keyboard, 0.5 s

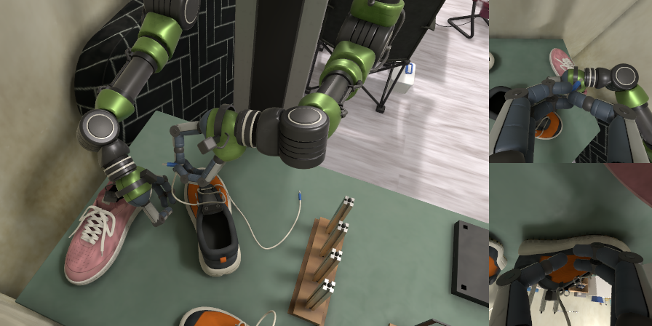R -137 721 353, 53 85 -4, -16 14 98, 7, tips 0 -13 129, 12 12 130, -12 11 130. L -99 516 335, -75 64 -17, -55 -46 70, 0, tips 0 4 127, 12 -6 130, -12 -2 128. Base. Camera 790, 4 83 56, 100 -4 0

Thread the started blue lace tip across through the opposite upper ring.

R> d9 f23 s6 k7 q16 j16 x1
